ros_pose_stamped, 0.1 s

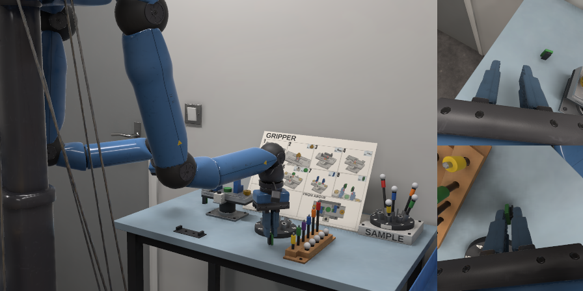R 491 -238 46, 2 0 -100, -88 48 -2, 11. L 482 224 108, 62 44 -65, 58 -81 0, 31. Base. Camera -533 -1157 549, 66 73 -18, 75 -66 1
right_pose: {position: {x: 0.4914, y: -0.2383, z: 0.0460}, orientation: {x: -0.508, y: 0.861, z: -0.007, w: 0.008}}
right_gripper: {position: 0.0114}
left_pose: {position: {x: 0.4822, y: 0.2235, z: 0.1079}, orientation: {x: -0.866, y: -0.278, z: -0.397, w: 0.127}}
left_gripper: {position: 0.0306}
base: {forward: 0.0000, left: 0.0000, turn_left: 0.000}

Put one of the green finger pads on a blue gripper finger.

right_pose: {position: {x: 0.4951, y: -0.2312, z: 0.0806}, orientation: {x: -0.485, y: 0.873, z: -0.028, w: 0.046}}
right_gripper: {position: 0.0004}
left_pose: {position: {x: 0.4820, y: 0.2234, z: 0.1082}, orientation: {x: -0.866, y: -0.277, z: -0.397, w: 0.127}}
base: {forward: 0.0000, left: 0.0001, turn_left: 0.000}
